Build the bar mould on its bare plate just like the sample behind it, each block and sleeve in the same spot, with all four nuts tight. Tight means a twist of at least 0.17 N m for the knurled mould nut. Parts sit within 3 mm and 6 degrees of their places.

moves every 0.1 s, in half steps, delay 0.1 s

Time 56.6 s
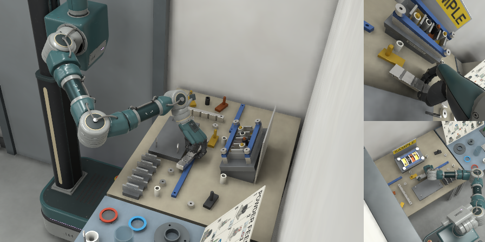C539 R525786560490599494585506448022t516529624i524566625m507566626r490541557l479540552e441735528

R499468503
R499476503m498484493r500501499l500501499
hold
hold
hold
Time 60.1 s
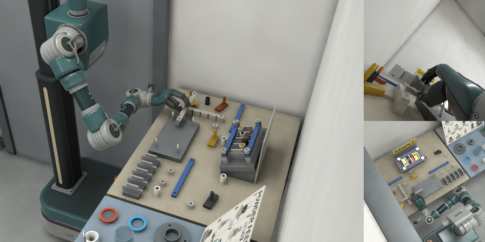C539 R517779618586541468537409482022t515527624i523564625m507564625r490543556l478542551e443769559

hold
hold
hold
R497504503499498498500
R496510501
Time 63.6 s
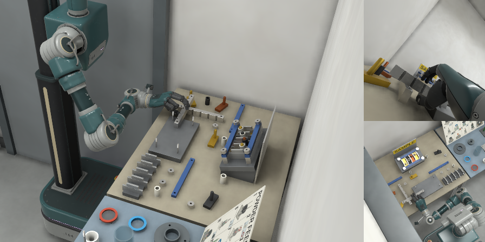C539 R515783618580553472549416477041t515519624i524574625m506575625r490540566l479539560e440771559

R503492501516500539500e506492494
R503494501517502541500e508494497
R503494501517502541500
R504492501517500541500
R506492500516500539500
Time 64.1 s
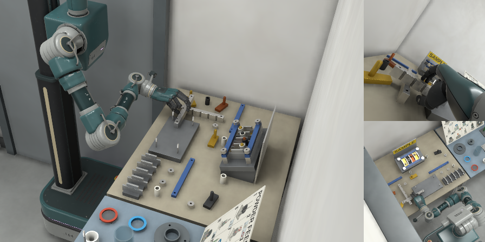C539 R515782619556581482574441467041t515519624i524574625m506575625r490540566l479539560e442769558

R506494500516500539500e518490504
R506494500515500541500
R506494500517500541500
R504496501517500541500
R504498501516500539500
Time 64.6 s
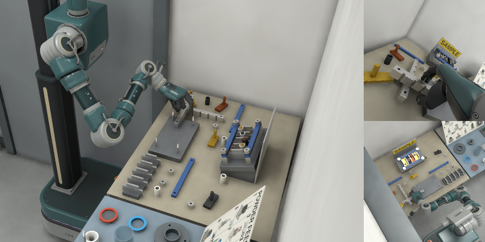C539 R516782619525597495588475461041t515519624i524574625m506575625r490540566l479539560e447767560

R506498500515500537500
R506498500513500531500e520490510
R504498499509502524500
hold
R499500503501500504500
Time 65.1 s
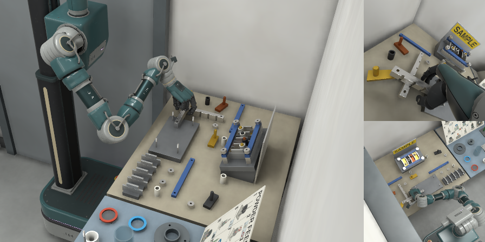C539 R516782618501600504591501459041t515519624i524574625m506575625r490540566l479539560e451766563

hold
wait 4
R498502501
hold
hold
hold
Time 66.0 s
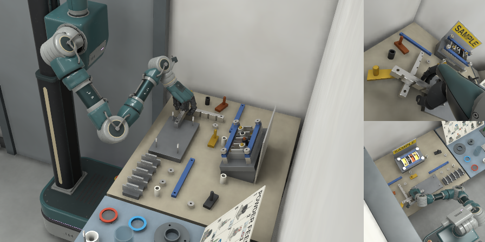C539 R516782618501600505591501459041t515519624i524574625m506575625r490540566l479539560e450766563

R500498500t500505500i500496500m500495500
hold
R501498497t500505500i500496500m500495500
R500498500t500504500i500496500m500495500
Rt500504500i500496500
Ri500499500m500498499
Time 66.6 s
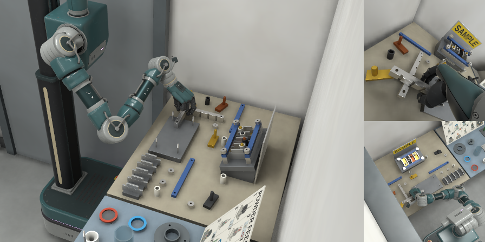C539 R516782618501600505591501459027t515525624i524568625m506567626r490540566l479539560e450766562

Rt501512497i499495499m500494498r500500498l500501498
Rt500504500i500496500m500495500r499500500l500501500
Rt500503500m500501500
Rt499500501i500498500m500502500r500500501l500500501
Rt500502501i500496501
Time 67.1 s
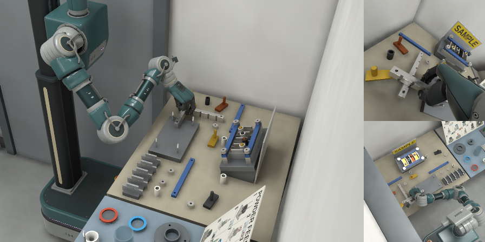C539 R516782618501600505591501459018t515532624i524564625m507566625r490540566l479540560e450766562

Rt500503500i500501500
Rt500504500i500501500
Rt500505500
R499500503
Rt501506498i499496499m500497499l500500499
Rt501512495i499492498m499493498r500500497l500500497
Rt502515494i499491498m499492498l501500497
Rt502517493i499490497m499492497r500500497
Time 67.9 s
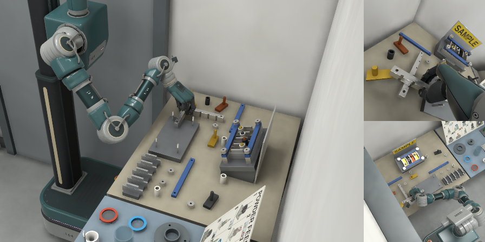C539 R516782618501600505591501459013t515536624i524564625m506565625r490540564l478539558e450766562

Rt503518493r500500497l501501498
Rt503519493i498490497m500492497l501500498
Rr500500497l500500498
R499494503r500500497l500500498
R499476503
R498452501r500501497l500501498
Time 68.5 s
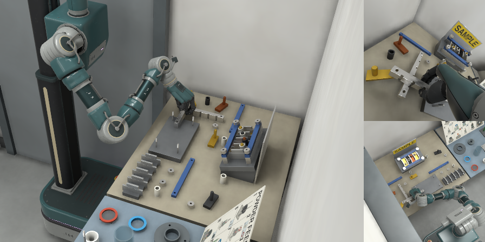C539 R516782618501600505591501460012t515537624i523563625m506565625r490540559l479540554e451766563

R501426491t503521491i499488496m499490496l500501498
R500414477t503524489i498486495m499489495
R503426448498498501500t503526488i498485495m499488495r499501499l500501499e513464464
R503450420496494501500l500501499e489468440
R504474399496494501500m500488495r499501499e464476424
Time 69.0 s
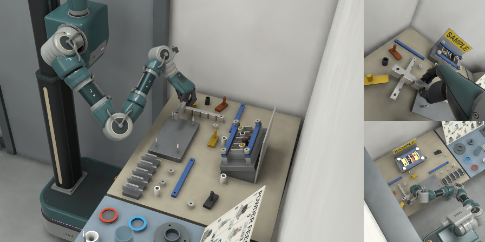C539 R517765608501600504592501461011t515537624i524563625m505564625r490541557l478542551e454759557

R504488390496494501500i498484494r500502499e451482422
R505496390496496499500e444482426
R504500397496496499500e443484435
R503510420496496499500e448490450
R502518446e461496467
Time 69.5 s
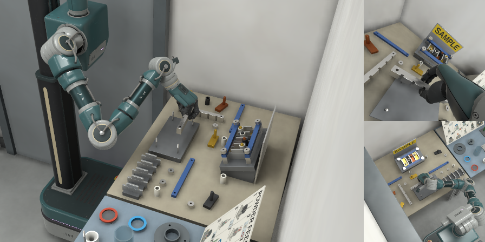C539 R517765584500600501594500465011t515537624i524563625m506564625r490543556l478542551e441755540

R501514474
R499502492
hold
hold
hold
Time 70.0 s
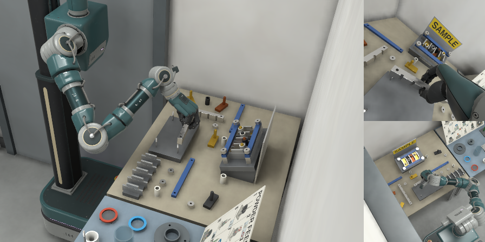C539 R518768579500600500594500466011t515537624i524563625m506564625r490543556l478542551e438755538

hold
R497502503502502499500
R494508506501506497500
R493510505501506497500
R493510505501506497500
R497512503
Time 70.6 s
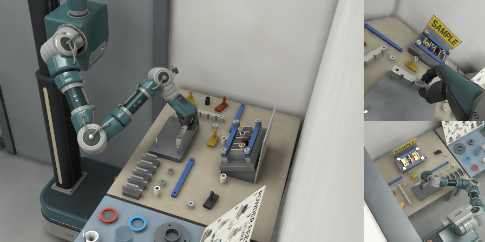C539 R517770579502600501593499463011t515537624i524563625m506564625r490543556l478542551e436757539

R497512503
hold
R499498503
hold
hold
hold
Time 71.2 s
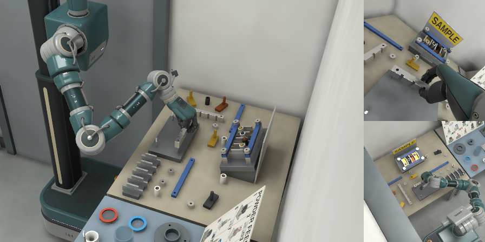C539 R517773579502600501592499461011t515537624i524563625m506564625r490543556l478542551e435758539

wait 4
R499510503
R499526503497500499500
R496538501
R499536503
R498528501499498498500
R499518503
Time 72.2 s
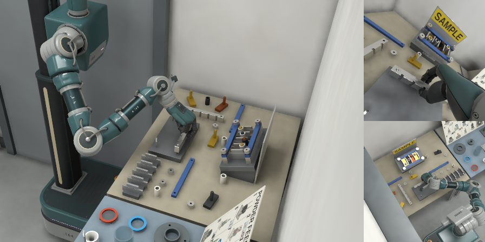C539 R517781579502600500592498462011t515537624i524563625m506564625r490543556l478542551e431761540

hold
hold
hold
R499502503t502519492i498488496m500491496
Rt500507498i499496499m500497499
R499500503t500499500i500501500m500501500
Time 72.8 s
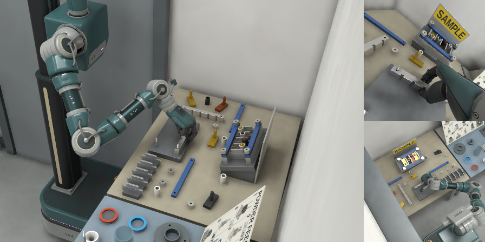C539 R517783579503600500593497462011t515537624i524563625m506564625r490543556l478542551e430761540

Rt500499500i500501500m500501500
Rt500498500i500502500m500502500
Rt500498500i500502500m500502500
Rt500494500i500505500m500505500r500499501l500499501
Rt500492500i500503500m500504500r500499502l500500503
Ri500501500m500501500r500498506l500499504
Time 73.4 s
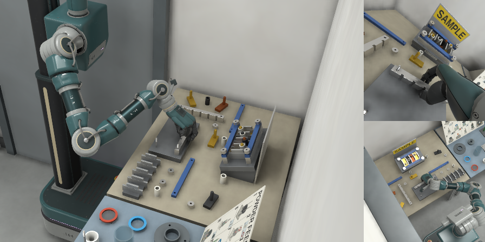C539 R517783579503600500593497462024t515530624i524569626m506570625r490542557l478541552e431761540

Rm500498500r500499504l501497504
Rr500497504l501498505
Rr500498504
hold
Rl500500502
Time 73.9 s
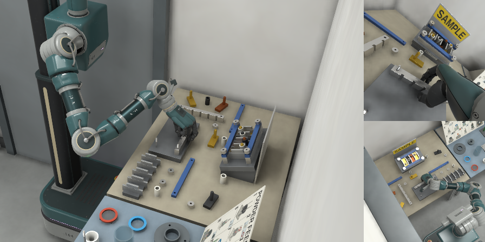C539 R517783579503600500593497462026t514526624i524568625m506568625r490539563l479539558e431761540

Rr500501501
Rr500501501
Rr500501501e504484486
Re510458469
Rr500500501e514440457
Re516432456
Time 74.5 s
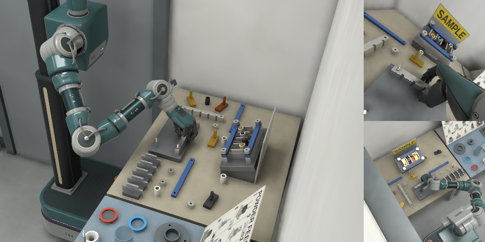C539 R517783579503600500593497462026t514526624i524568625m506568625r490540566l478539560e432755535

Re518430460
Re518432466
Re517432471
R500498500e517432475
Re518432479
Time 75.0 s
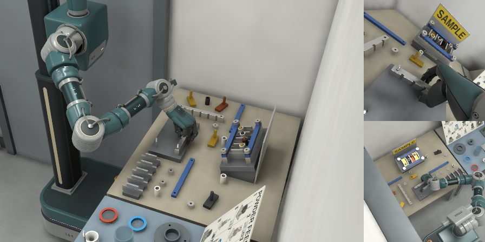C539 R517783579503600500593497462026t514526624i524568625m506568625r490540566l478539560e437738527

Re515442484
R499498503500500500500
Re503484497
hold
hold
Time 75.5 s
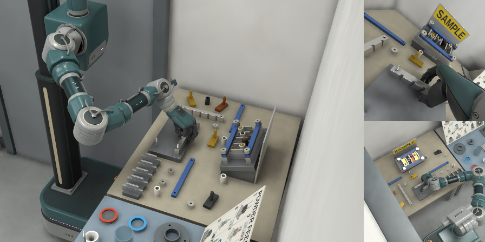C539 R517783579503600501593498462026t514526624i524568625m506568625r490540566l478539560e439730525

R498500501
R498498501t501498500i500501500m500501500
R499480503
R500458506500502500500
R505436521500516500500i500501500
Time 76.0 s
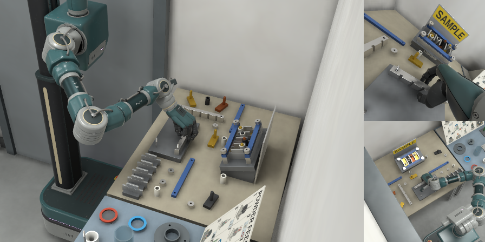C539 R517779579503600501592498462029t515524624i524569626m506569625r490540566l478539560e439728524

R512426540501536502500e570480537
R525438572502564506500e615492578
R535464594505588507500e642490617
R540486611505600509500e647466643
R541494610505606507500e628442650
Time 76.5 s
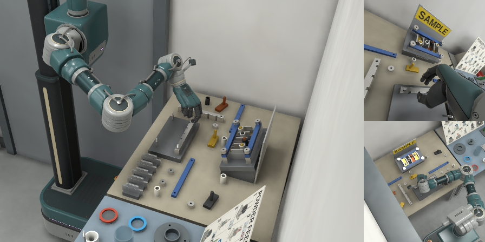C539 R523768596499600504558504418030t515524624i524569626m506569625r490540566l478539560e466724545

R538498607505608502500e604434654
R536504606507606502500e578442653
R532522595508594499500e554472640
R529544581508580499500e529506617
R518560551506552498500e514528582
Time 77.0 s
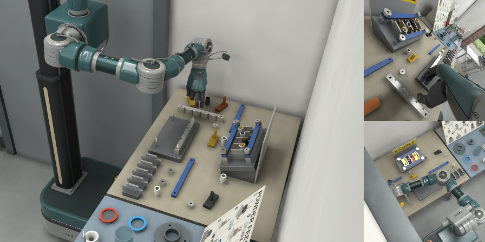C539 R533773621502599510477510403030t515524624i524569626m506569625r490540566l478539560e484715580

R509558524502526499500
R500540506
hold
hold
hold
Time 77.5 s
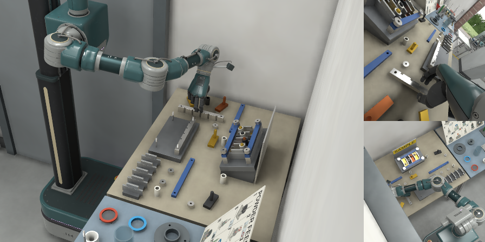C539 R534781624503599511466511407030t515524624i524569626m506569625r490540566l478539560e485719586

hold
hold
hold
R497500499
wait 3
R499512498
R501526497502500499500
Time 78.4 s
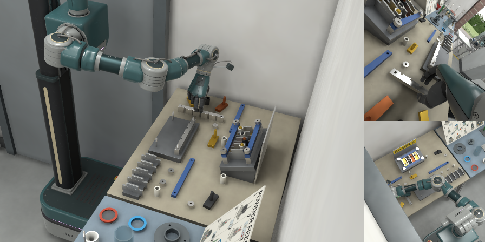C539 R534781624503599511466511406030t515524624i524569626m506569625r490540566l478539560e484719586

R501538497
R500536500
R498524501
hold
hold
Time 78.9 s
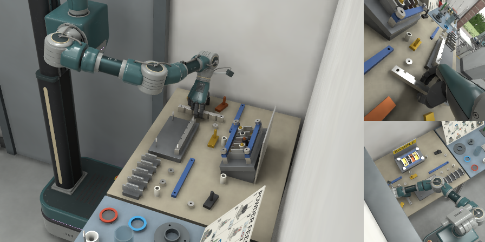C539 R535789624503599511466512407030t515524624i524569626m506569625r490540566l478539560e484723587

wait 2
Rt500504500i500494500m500496500
hold
Ri500494500m500496501
Rt500503500i500494499m500496500
Rt500503500i500494500m500495500
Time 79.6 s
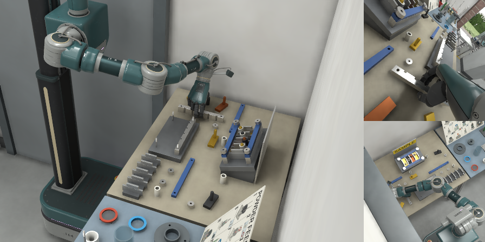C539 R535788623503599511466512407020t515528624i524563626m506564626r490540566l478539560e484723587

Ri500499500m500495500
Rt499503500m500499500
Rt499504500
Rt500503499i499495499m500496498
Rt501513496i498489497m499490496r500501498l501500498
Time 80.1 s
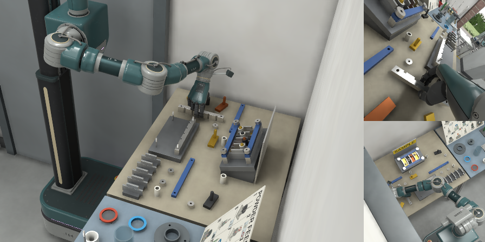C539 R535788623503599511466512407016t515532624i524562626m507563626r490540566l478539560e484723587

Rt503523491i497484495m499485494r500500497
Rt503527489i497484494m499485493l501500497
Rt503528488m499485493r500500497
Rr500500497l501500497
Rt503527489r500500497
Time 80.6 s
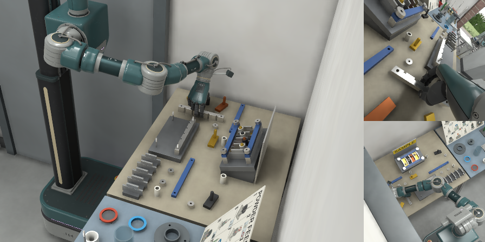C539 R535789623503599511466512407012t515532624i523560626m506560625r490540562l479539556e484723587

Rr500500497l500500498
Rr500500497l500500498
R497496503
R497476503r500501498l500501498
R496452501
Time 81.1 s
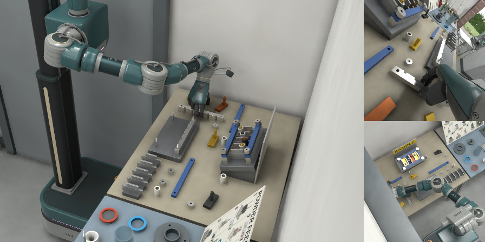C539 R534787624503599511466512407012t515532624i523560626m506560625r491540558l479540553e484723587

R499426498
R496412495500496500500r499501499l500501499e505454483
R486410486498486501500e501444466
R474416475498470501500e496442446
R459438457498450501500r500501499l500501499e486424418
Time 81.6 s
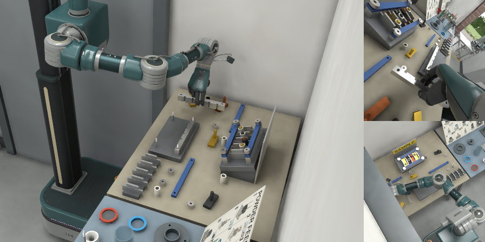C539 R532769621502599511476511404012t515532624i523560626m506560625r490541557l478541552e484712579

R448460444500434500500e471404402
R439480435500426500500e459398398
R435490436499424503500e449424397
R435494438499422503500e443456399
R436498440499422503500e430474393
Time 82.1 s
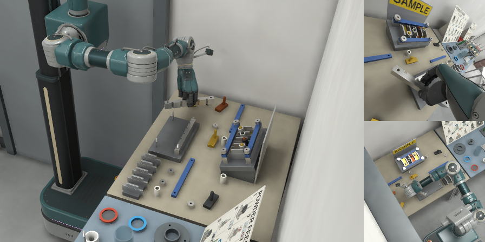C539 R517764606496599510537511408012t515532624i523560626m506560625r490542556l478542551e474693554

R438496439500422500500e419488393
R436494440500424500500e407502393
R436496440500424500500e393508396
R439502443500428500500e383506404
R452510455500442500500e404508432
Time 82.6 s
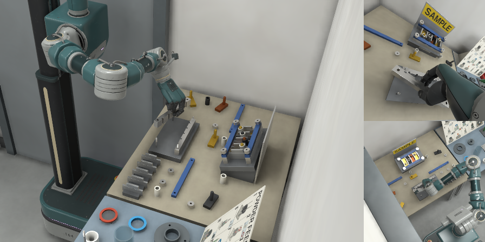C539 R502765591492599506586510450012t515532624i523560626m506560625r490542556l478542551e450692528

R467516472500460500500e432514458
R483514489498478501500e465510479
Re487506494
R501494502500500500500
hold
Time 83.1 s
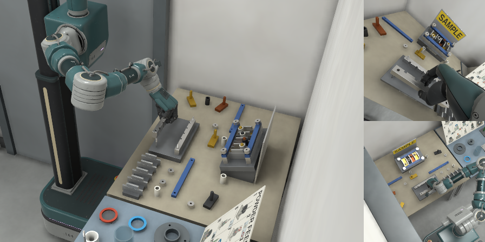C539 R497768587491599504594510467012t515532624i523560626m506560625r490542556l478542551e441694523

hold
hold
hold
R499502504497498499500
R500510506497496499500
R500514506
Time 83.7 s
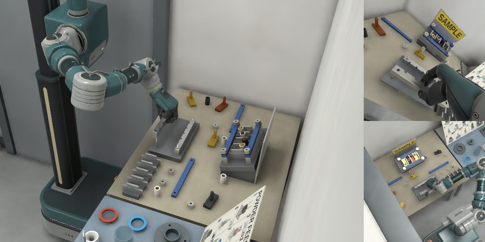C539 R498769587491600503594510467012t515532624i523560626m506560625r490542556l478542551e441695523

R499512504499498498500
R499512503
R498510501
R498504501
hold
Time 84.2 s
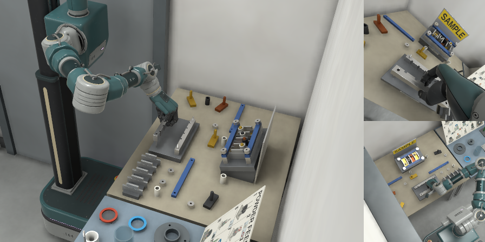C539 R498773587492600503594509468012t515532624i523560626m506560625r490542556l478542551e442697523

hold
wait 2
R499512503t502527488m500486493r500501500
R499528503e508510504
R499540503
R499536503
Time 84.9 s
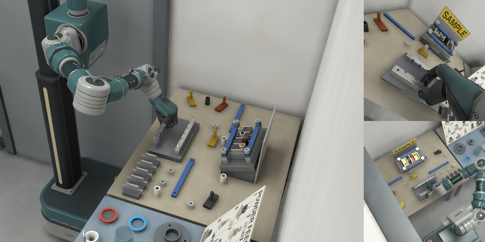C539 R498778587492600503594509468012t515533624i523560626m507560625r490543556l478542551e443699523

R499530503
R499518503497498499500
R499506503
hold
hold
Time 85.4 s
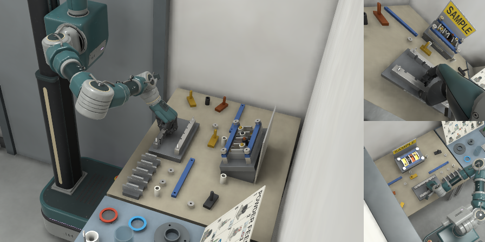C539 R498783587492600502595508469012t515532624i523560625m507559625r490543556l478542551e445703524

R499504503t501514495i499492497m499493497
Rt500501500i500500501m500499500
Rt500499500i500501500m500501500
R497502503501500502500t500499500i500502500m500502500
Rt500499500i500502500m500502500
Rt500498500i500503500m500503500
Rt500495500i500507500m500507500r500499502l500499503
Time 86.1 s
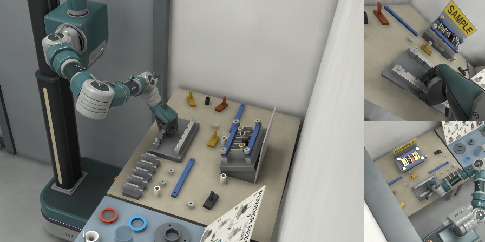C539 R498783587492600502595509469018t515529624i523563626m507563625r490543556l478542551e445703524

Rt500496500i500505499m499506500r500498506
Rm499504500r500499505l501498506
Rr500499503l500499504
Rr500500502l500500503
Rr500500502l500500502
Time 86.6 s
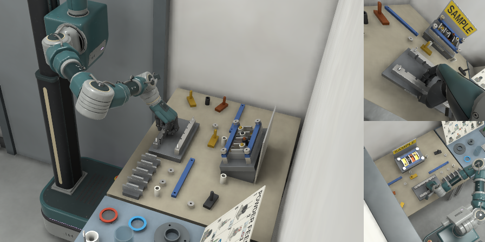C539 R498783587492600502595509469027t515525624i523568625m507568625r490541563l478540557e445703524

Rr500500502
Rr500500502
Rr500500502l500500501
R499496503
R499478503
R499458503r500499501l501499501
R499438503e485462493
R499430503e483458493
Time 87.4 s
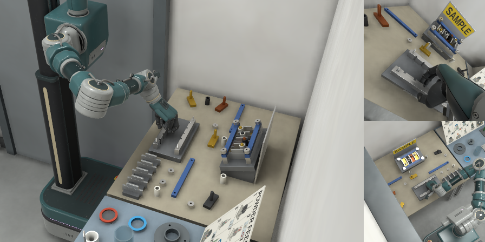C539 R498778587492600502595509469028t515525624i523568625m507568625r490541566l478539559e443699523

R499432503e483458495
R498444505e485468495
R499466504e494480500
R499486503
hold
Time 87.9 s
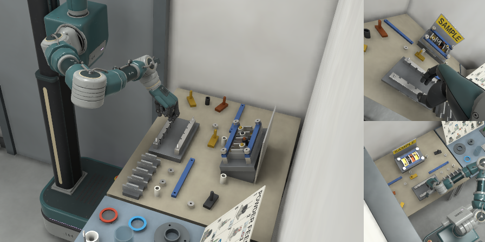C539 R497765587492600502595509469028t515525624i523568625m507568625r490540566l479539560e441692523

hold
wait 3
R501500504
hold
hold
R499498503
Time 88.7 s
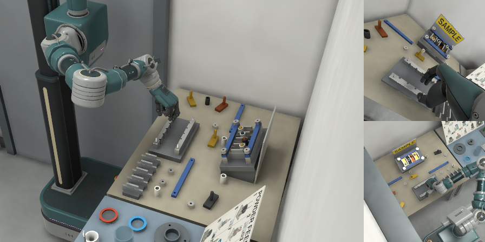C539 R498765587492600502595509469028t515525624i523568625m507568625r490540566l479539560e441692523

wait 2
Rt500499501i500502501m500499500
Rt500492502i499511502m499491494
Rt500478502i496525502m498478477
Rt500469500i496532499m499477461
Rt500471497i495526496m499488461
Rm500495476
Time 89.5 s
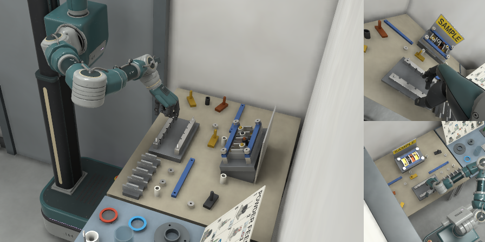C539 R498765587492600502595509469061t515496625i520601626m505544587r490540566l479539560e441692523

Ri496505498m501500488
Rm501499494
Rt501499500
hold
R499498503t500506501i499498500
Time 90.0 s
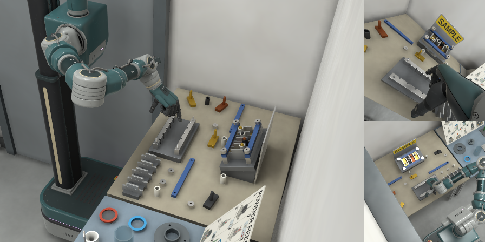C539 R498765587492600502595509469072t515488623i516606624m506543575r490540566l479539560e441692523

R495484493t500512502i499493502
R491466480499500498500t500513501i500489501
R480464450t500511501i500485501
R470474422499502496500i500488500
R466488398498502494500i500488500e369518455
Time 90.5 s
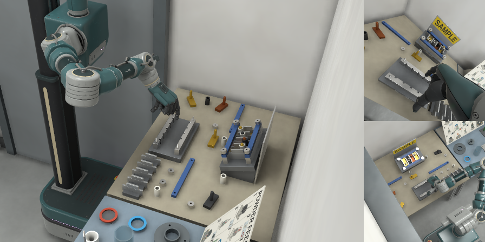C539 R495760581493600502595507469049t515503627i515591625m506543574r490540566l479539560e428691518

R464496392498502494500t500502498i500495500e362526464
R464498392498502494500t500506499i500495500e360530476
R464500392498502494500t500499500
R466510398498500494500t500508500i501487499m500500498r500500499l500500499
R466526406498500494500t500502500i500499500m500501500r499500500l500501500
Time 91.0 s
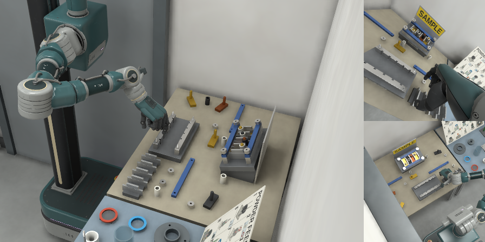C539 R487759553498600501594502467041t515506625i515582625m506543574r490540566l479539560e395699512

R476548432i500502500l500500501
R485568459499502498500i500505500m500500501r500500501l500500501
R494574483t500502500i500503500
R496566495
R498540501
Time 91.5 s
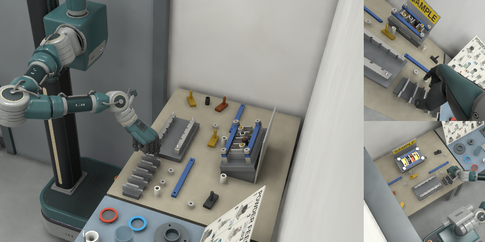C539 R483773540500600501594500467037t515510625i515581625m506544574r490540566l479539560e387705513

R499516503
hold
hold
hold
R499508503
R499518503
